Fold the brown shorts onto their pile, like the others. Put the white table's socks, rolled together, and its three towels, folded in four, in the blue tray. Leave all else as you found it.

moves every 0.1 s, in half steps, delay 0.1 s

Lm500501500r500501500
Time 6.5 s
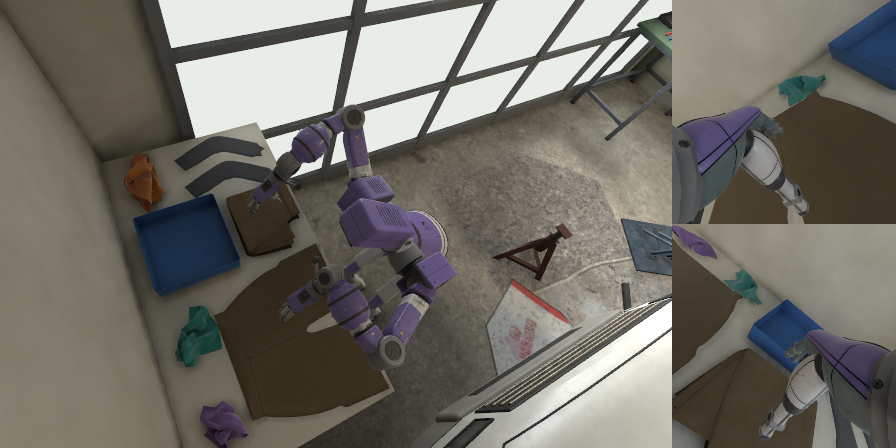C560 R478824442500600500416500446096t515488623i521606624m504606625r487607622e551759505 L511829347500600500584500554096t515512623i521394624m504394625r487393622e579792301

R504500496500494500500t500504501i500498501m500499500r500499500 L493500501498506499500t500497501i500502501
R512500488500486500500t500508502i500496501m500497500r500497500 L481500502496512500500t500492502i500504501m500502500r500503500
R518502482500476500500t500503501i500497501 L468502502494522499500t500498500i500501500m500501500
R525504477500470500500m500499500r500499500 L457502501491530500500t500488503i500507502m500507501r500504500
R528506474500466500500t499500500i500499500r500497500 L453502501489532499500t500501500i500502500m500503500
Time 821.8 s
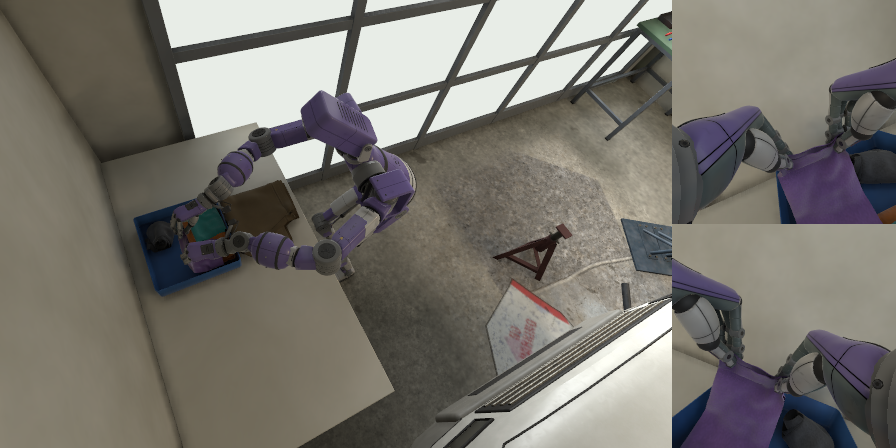C560 R405823406470582452422450463000t516540626i522552626m504549625r487547621e470806507 L414820387444582508579550536000t514460626i520449626m503451626r487453622e533782374

R486514493 L484514492502498501500
R480520490 L480522490
R484526492 L484526492
R495528497503500499500 L496528498501500498500
R508528506504500497500 L511528505
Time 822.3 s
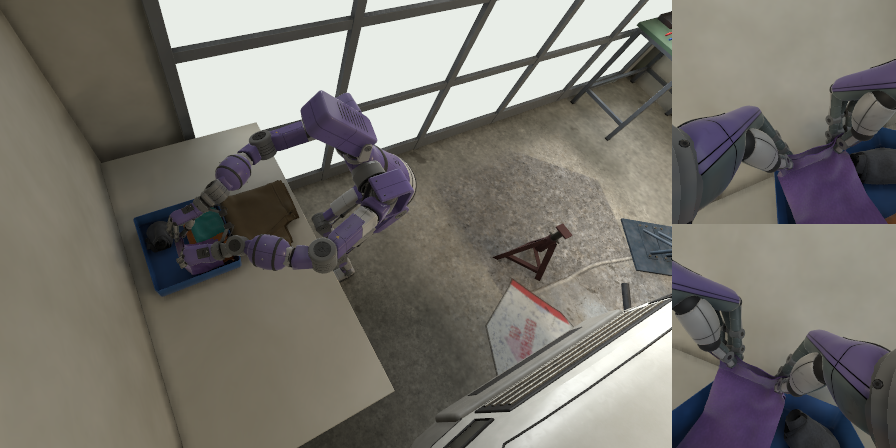C560 R402827405470582452422450463000t516540626i522552626m504549625r487547621e471806503 L411825385444582508578550537000t514460626i520449626m503451626r487453622e530785377

R518522509502500496500 L520524510502500496500
R523520512 L525522512
R523518512502500496500 L528522511502500496500e516502486
R523522512 L526524511502500496500
R522520511502500496500 L523522512502500496500
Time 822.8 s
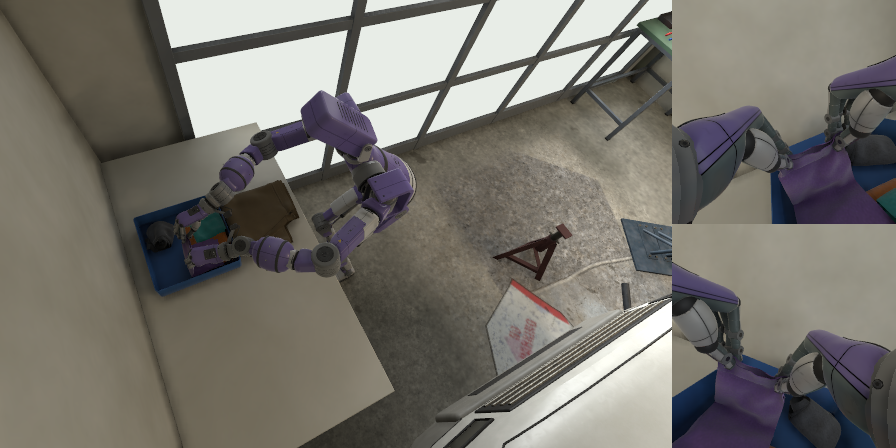C560 R407833407473584453420453462000t516540626i522552626m504549625r487547621e472810506 L416831388446584509580547538000t514460626i520449626m503451626r487453622e533788374

R522524511503500495500 L525526512503500495500
R520520510 L523524512
R522522511502500496500 L524524510502500496500
R522522511502500496500 L523524512502500496500
R520522510502500496500e501508516 L523524512503500495500
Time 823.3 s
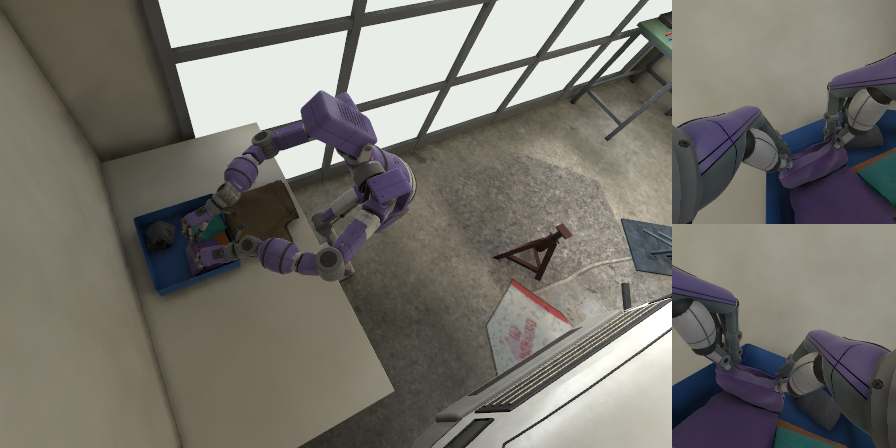C560 R413839410475586455419456462000t516540626i522552626m504549625r487547621e473815511 L423837391449585511581544539000t514460626i520449626m503451626r487453622e537791372

R522524511503500495500 L523526512
R522522511503500495500 L522526511502500496500
R523522512 L522526511500500496500
R524522510502500496500 L524526510501500494500
R523524512503500495500 L523526512503500495500
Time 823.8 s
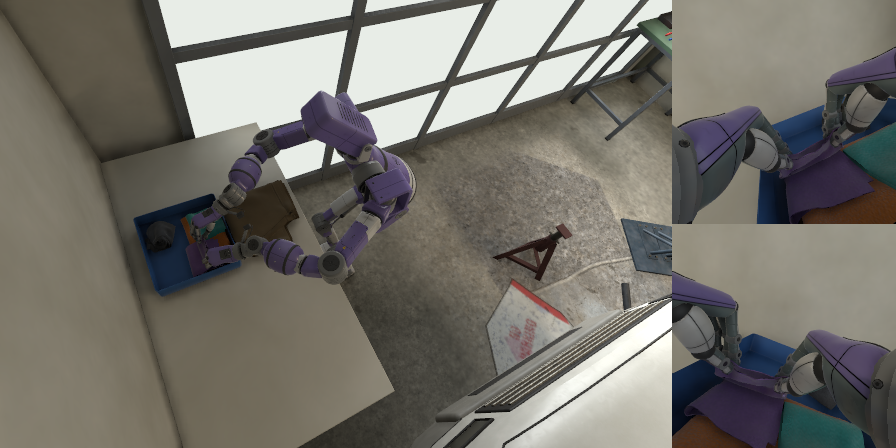C560 R419845413478587456417459461000t516540626i522552626m504549625r487547621e474818515 L429844394452587511582540540000t514460626i520449626m503451626r487453622e540794370

R520520510 L520524510e509504495
R514516507502500496500 L514518507502500496500
R509508504 L509508504
hold
hold
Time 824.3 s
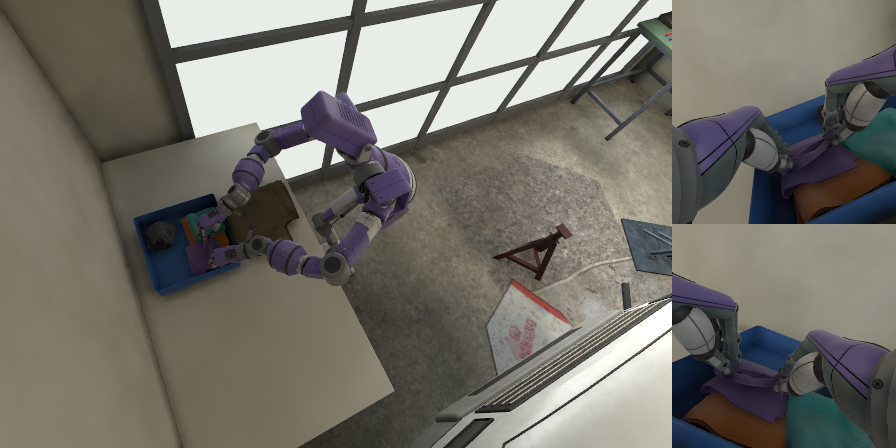C560 R423849415481588457416462460000t516540626i522552626m504549625r487547621e475821517 L433849396455588513584537540000t514460626i520449626m503451626r487453622e541796369

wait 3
Rt502524489i498485493m501495497r500501501 L500502500t503475490i500515494m501506496r500499500
R500502500t501511495i499495498m500501499r500505501 Lt502488495i501505497m501500498r500495500
Rt499500498i499502499m500506500r500508500 L500502500t501500498i501497499m501495499r500492500
Rt499498499i499504499m500507500r500507500 Lt500503499i500495500m501494500r500492500
Rt500498500i499503499m500506501 Li500497499m500495500
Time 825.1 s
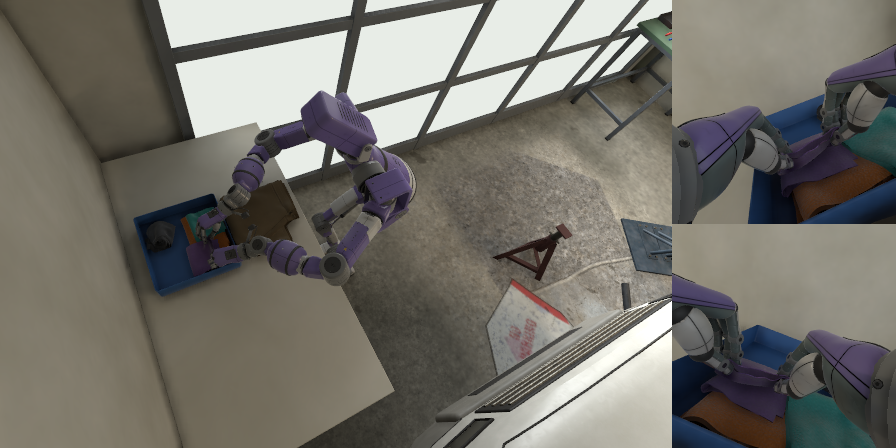C560 R423849415481588457416462460000t515540625i522553626m504551624r487552622e475821517 L433849396455588513584537540000t515460625i521446626m504448625r487448621e541796369

Rt500497500i499503499r500502500 Lm500497500
Rt500497500i500503500m500503500r500503500 Lt500503500i500498500m500497500r500497500
R500502500m500502500 L500502500m500498500
Rt500496500i500503501m500503500r500505500 Lt500504500i500496500m500496500r500496500
Rr500503500 Li500497500
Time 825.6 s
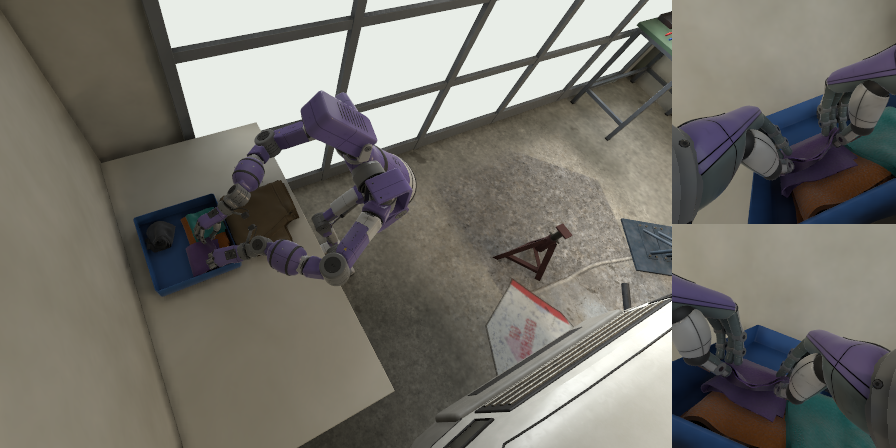C560 R423849415481588457416462460007t515536624i521558625m504558625r487558622e475821517 L433849396455588513584537540007t515464624i521442625m504442625r487442621e541796369

Lm500498500
Ri500502500m500502500r500501500 Lt500502500i500498500m500499500r500498500
R502500501t500498500i500503500m500503500r500503500 L502498501t500503500i500497500m500498500r500497500
R504498502i500502500m500502500r500502500 L504498502t500502500i500498500r500498500
R511492505t500497500i500503500m500502500r500503500 L511492505t500502500i500498500m500497500r500498500
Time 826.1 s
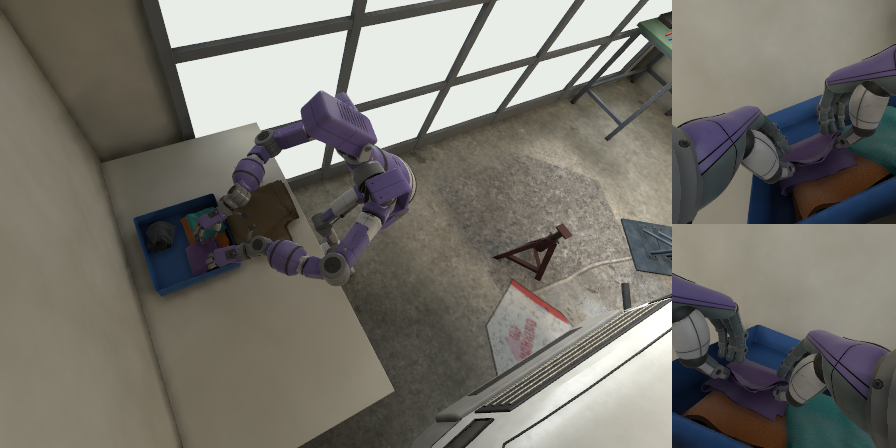C560 R423849415481588457416462460015t515532624i521562626m504562625r487563622e475821517 L433849396455588513584537540016t515469624i521438625m504438625r487437621e541796369

R516484508i500501500 L517486506
R518478509t500497500i500502500m500502500r500502500 L519478507t501502500i500498500m500498500r500498500
R516474508t500498500 L516474508
R513474506t500498500i500502500m500502500r500502500 L513474506t500502500i500498500m500498500r500498500
R511472505 L511472505t500502500
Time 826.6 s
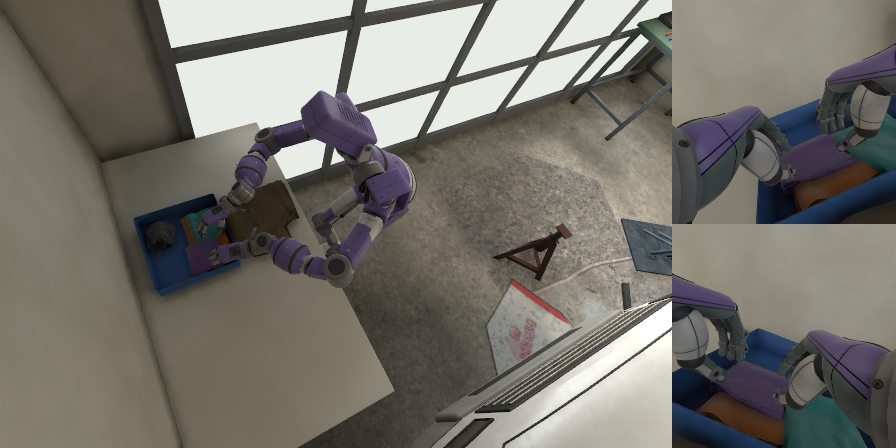C560 R427844417480588457416462461021t515528624i521565626m504565625r487565622e475820520 L437844398454588513583537540021t515471624i521435625m504435625r487435621e544794367

R509470504t501498500i500502500m500502500r500502500e492484507 L509470504t500502500i500498500m500498500r500498500
R507468504e490482506 L509468504t500502500
R505470503i500502500m500502500r500501500e491484505 L507470504i500498500m500499500r500498500
R506472501t500499500r500501500 L505472503t500502500m500498500
R504468502t500499500r500501500 L504468502
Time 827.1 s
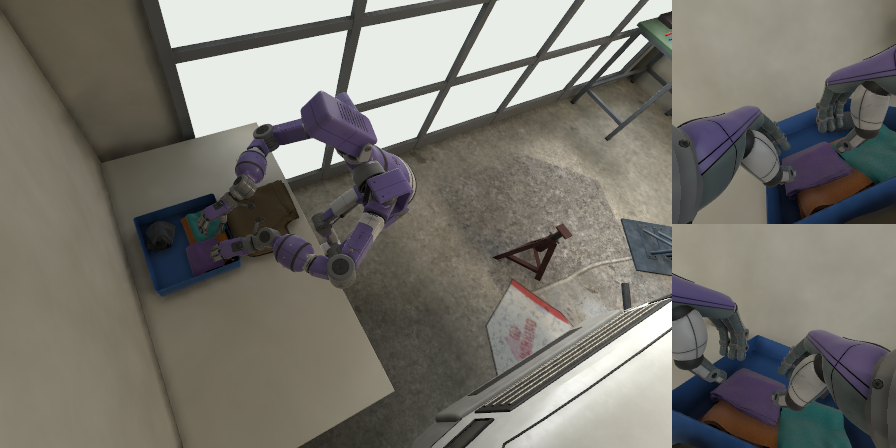C560 R429837418481588457416462460026t515526624i521568626m504568625r487568622e473817521 L439837399455588513584537540026t515474624i521433625m504433625r487432621e546790365

R504468502t500498500i500501500m500501500r500501500 L502468501i500499500e504474496
R502474501t500499500 L502474501
R500482500 L500482500
R500492500
hold
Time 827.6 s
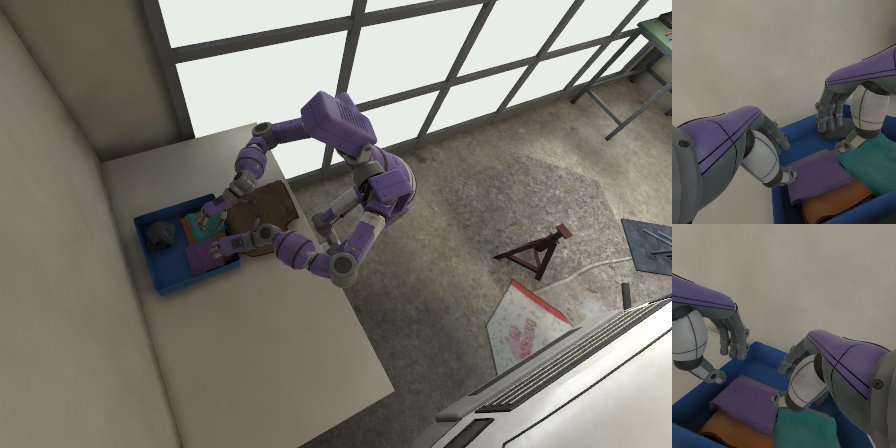C560 R429830418481588457416462460029t515525624i521569626m504569625r487569622e472814521 L440830399454588513584537540028t515475624i521431625m504431625r487431621e547785365

R500500500 L500500500
hold
Rt500498500i500502500m500502500r500502500 Lt500502500i500498500m500498500r501498500
R502496505 L503496499
R504490511 L507492499497500501500t500502500r500498500
R505486518501502503500t500496500i500504500m500504500r500504500 L513486497t500504500i500496500m500496500r500496500
R505482522t500498500i500501500m500501500r500502500 L517482497497500501500t500502500i500498500m500499500r500498500
R506480523501500503500t500494500i500505500m500506500r500506500 L517480497497500501500t500506500i500495500m500495500r500494500
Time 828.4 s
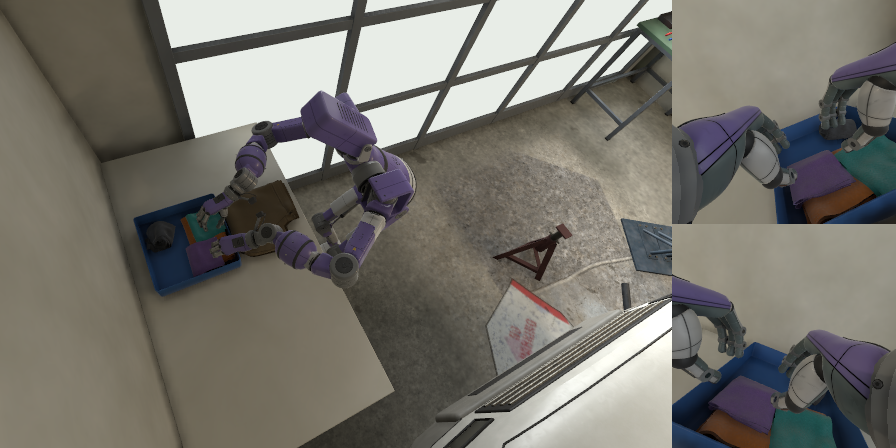C560 R430828420480588458416462461034t515522624i521571626m504572625r487572622e472814523 L441828399454588512583538540034t515478624i521429625m504428625r488428621e548784364

R504480524503500504500t500498500i500501500m500501500r500501500 L516480499496498500500t500502500i500499500m500499500r500498500
R504480524503502504500t500494500i500506500m500506500r500506500 L517480497496498500500t500507500i500494500m500494500r500494500
R505480525501502503500t500499501i500501500m500501500r500501500 L519480498t500501500i500499500m500499500r500499500
R505480525501502503500t500494501i500506500m500506500r500506500 L517480497496500503500t500506500i500494500m500494500r500494500
R505480525503502504500t500499500i500501500m500501500r500501500 L517478497495498502500t501501500i500499500m500499500r500499500
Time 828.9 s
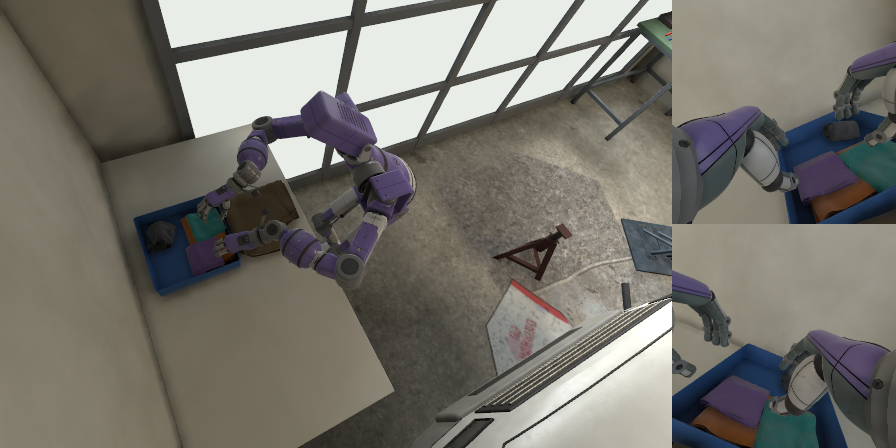C560 R431823426477588459417460461046t515516624i521577626m504577625r487578622e471812528 L446823398454588509583540540046t514484624i521423625m504423625r488422622e552782362

R505480525t500494500i500506500m500506500r500506500e497484523 L516478499t501506500i500494500m500494500r500494500
R506480523501500503500t500499500i500501500m500501500r501500500 L516480499497500501500t500501500i499499500m500499500r500499500
R505480525501502503500t500494500i500506500m500505500r500505500 L517480497496500500500t500506500i499494500m500494500r500494500
R506480523503502504500t500499500i500501500m500501500r500501500 L517480497496498500500t500501500i500499500m500499500r500499500
R506480523503502504500t500494500i500506500m500506500r500507500 L517480497497498501500t500506500i500494500m500494500r500494500e513484495
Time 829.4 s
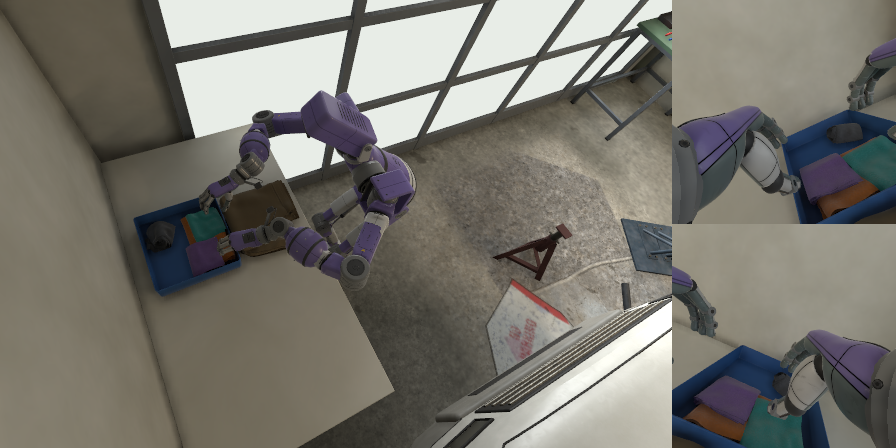C560 R433817433473588460418458462058t515510625i521583626m504583625r487583622e471808535 L451817397452588504582542538058t515490624i521416625m504416625r488415622e556779360

R505480525503500504500t500498500i500502500m500502500r500502500 L517482497497498501500t500501500i500499500m500499500r500499500
R505480525501500503500t500493500i500507500m500507500r500507500 L517480497496500500500t500506500i500494500m500494500r500494500
R505480525501502503500t500497500i500503500m500503500r500503500 L516480499496500500500t500502500i500499500m500499500r500499500
R506480523501502503500t500492500i500507500m500507500r500507499 L517480497497498501500t500507500i500494500m500494500r500494500
R505480522503500504500t500496500i500503500m500503500r500503499 L517480497497498501500t500502500i500499500m500498500r500499500
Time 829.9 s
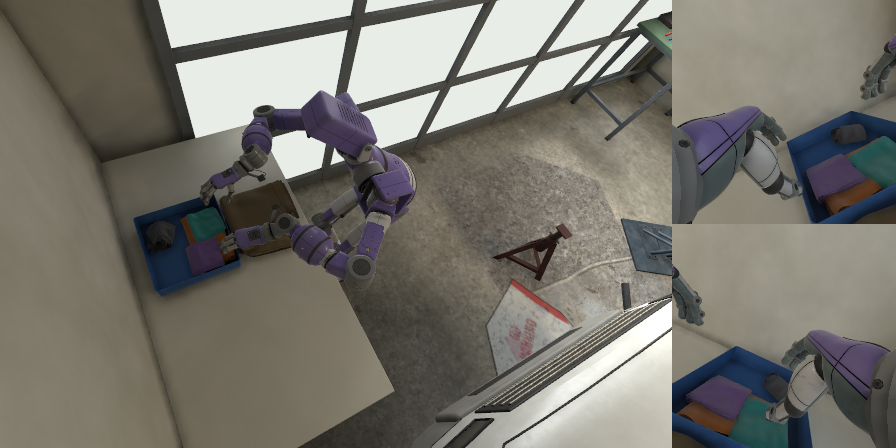C560 R434813439470588462419456462070t515504625i521590626m504590626r487590622e471806539 L455813397452588501581544538068t515495624i521411625m504411625r487410622e558777360

R504480524503500504500t500492500i500508500m500508500r500508500 L517480497496500500500t500506500i500494500m500494500r500494500
R505480525501502503500t500495500i500504500m500504500r500504500 L516480499496500500500t500502500i500498500m500498500r500498500
R505480525501502503500t501493499i500507499m500508500r500508500 L517480497496498503500t500507500i500493500m500493500r500493500
R506480523503502504500t501497499i500503499m500504499r500504500 L517480497496498503500t500504500m500498500r500498500
R505484518t500493498i500507498m500508499r500507500 L513484497t500506500i500494500m500493500r500494500
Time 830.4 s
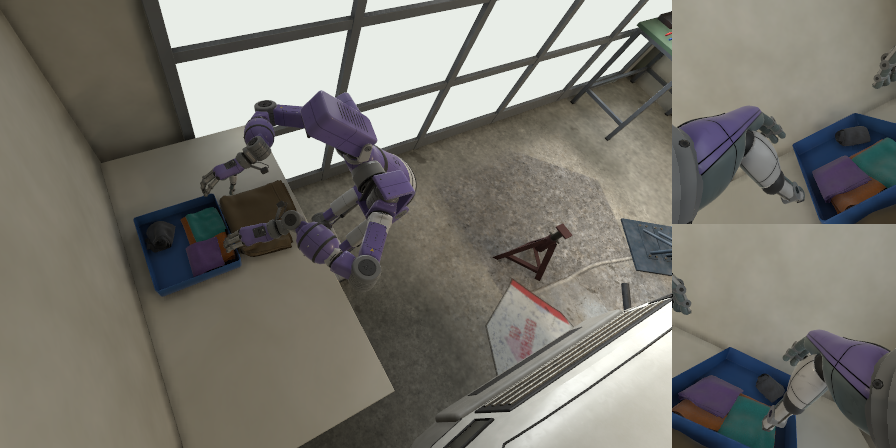C560 R435807446467587463419454463089t515494625i521599626m504598626r487599622e472804544 L459807396451587498580546538081t515502625i521405626m504405626r487404622e562775359

R505490513m500506500r500505500 L508490497498500499500t500508499i500492499m500490500r500492500
R500496509t500496499 L504494500
Lr500495500
R500500500
hold
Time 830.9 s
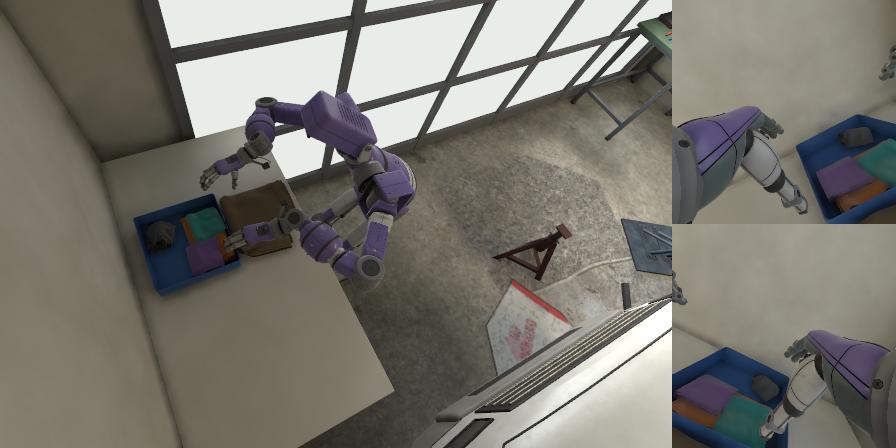C560 R436805449466587464420454463096t515488623i521605624m504607625r487606622e472802546 L461805395450587496580547537096t515511623i521396625m504394626r487394622e564774358

R501500498499500502500
B499500500
R500500500 B493500500
B484500500
B473500500
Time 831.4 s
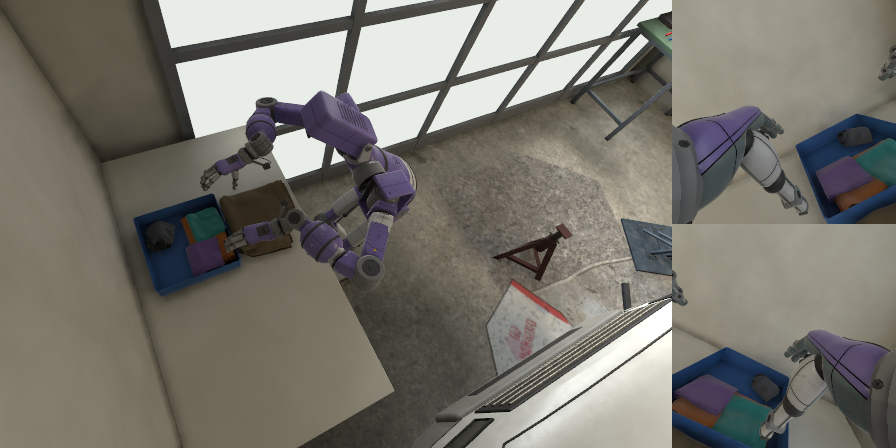C560 R437805449466587464420453463096t515488623i521605624m504607625r487607622e473803547 L462805396451587497580547537096t515512623i521396625m504393626r487393622e565774359

B463500500
B454500499
B448500499
B440500500
B435500500
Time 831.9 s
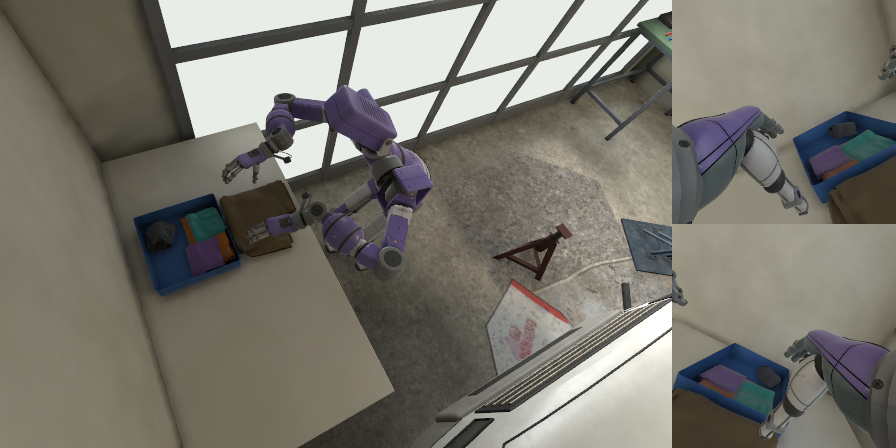C560 R457805459466587464420453463096t515488623i521605624m504607625r487607622e491803555 L482805405451587497580547537096t515512623i521396625m504393626r487393622e582774367

B432500499
B429500499
B429500500
B430500500
B433500499
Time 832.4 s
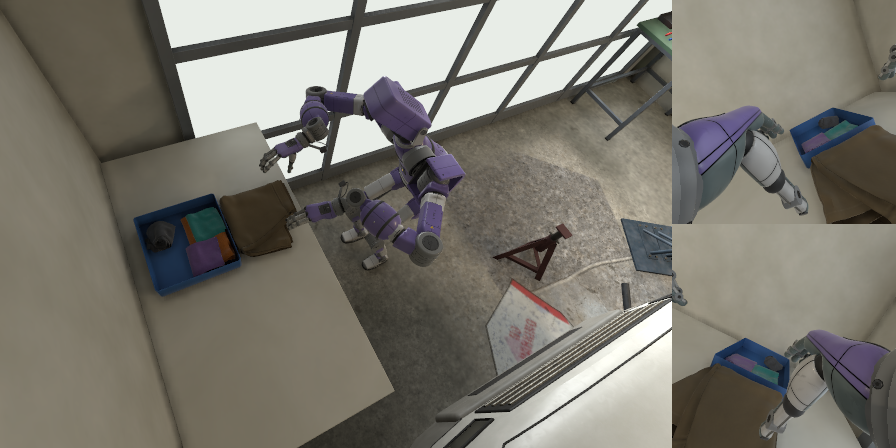C560 R490805475465587464420453463096t515488623i521605624m504607625r487607622e524803570 L516805421450587497580547537096t515512623i521396625m504393626r487393622e615774382

B437500499
B442500500
B448500500
B457500500
B465500499
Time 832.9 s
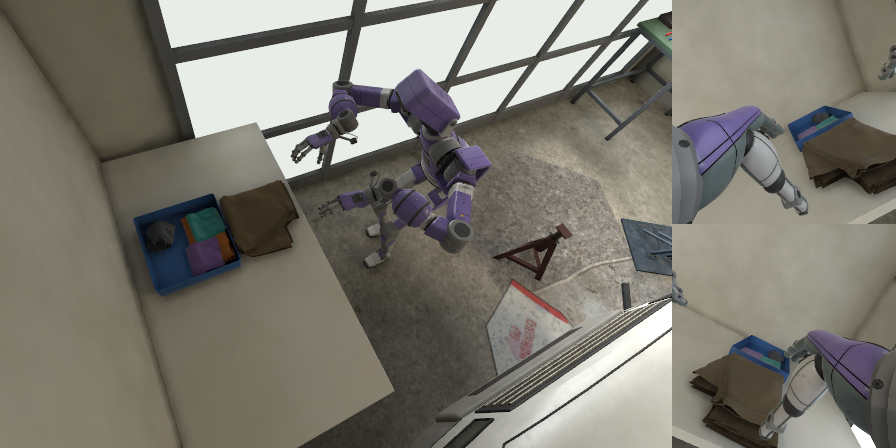C560 R518805488465587464420453463096t515488623i521605624m504607625r487607622e553803584 L543804434450587497580547537096t515512623i521396625m504393626r487393622e644774395

B476500500
B486500500
hold
hold
hold
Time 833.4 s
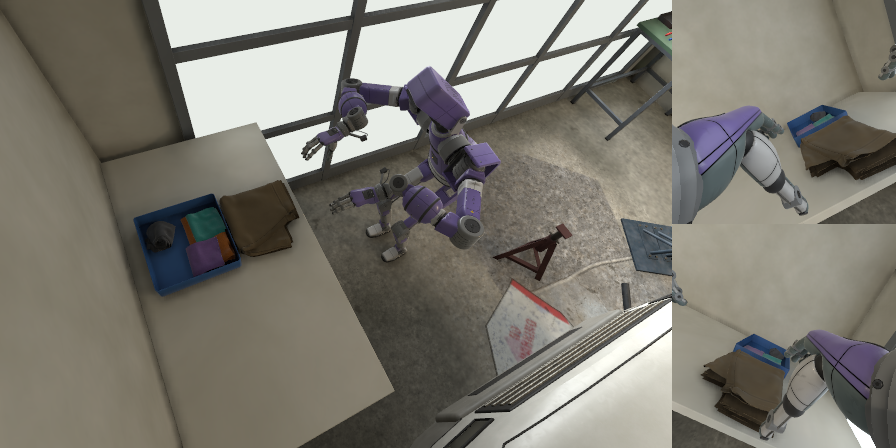C560 R526805491465587464420453463096t515488623i521605624m504607625r487607622e563803588 L551805438450587497580547537096t515512623i521396625m504393626r487393622e654774400

hold
hold
hold
hold
hold
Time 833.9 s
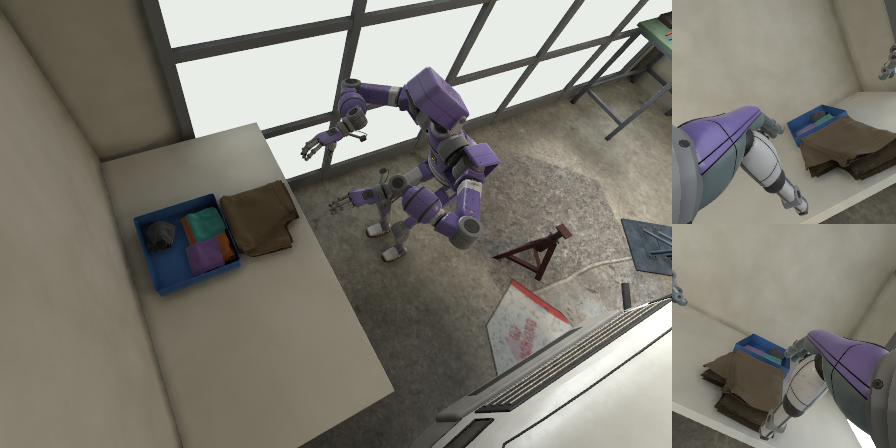C560 R526805491465587464420453463096t515488623i521605624m504607625r487607622e563803588 L551805438451587497580547537096t515512623i521396625m504393626r487393622e654774400

hold
hold
hold
hold
hold
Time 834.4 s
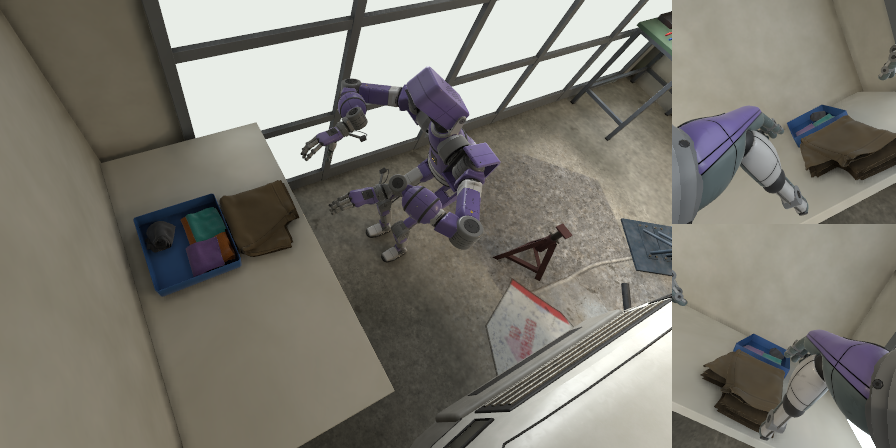C560 R526805491465587464420453463096t515488623i521605624m504607625r487607622e563803588 L551805438451587497580547537096t515512623i521396625m504393626r487393622e654774400

hold
hold
hold
hold
hold
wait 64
done
